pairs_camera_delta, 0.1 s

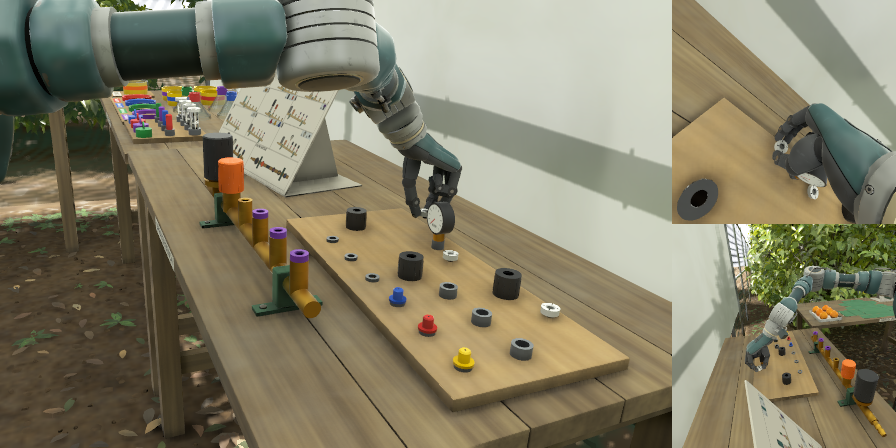R 148 -26 989, -4 94 34, 88 -13 45, 15, tips 15 31 124, 24 59 125, 6 63 125, -10 40 62, -21 40 56. Base. Camera 369, 4 -94 -34

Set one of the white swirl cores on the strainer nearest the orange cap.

position x=-34 y=-23 z=-28 rotation rx=-0.2 ry=+5.2 rz=+2.1 grip=-15 thumb thumb_x=+0 thumb_y=+4 thumb_z=-1 index index_x=-1 index_y=-3 index_z=-1 middle middle_x=+0 middle_y=-4 middle_z=-1 ring ring_x=+0 ring_y=+0 ring_z=-3 little little_x=+0 little_y=+0 little_z=-1 | base forward=+0 left=+0 turn_left=+0.0
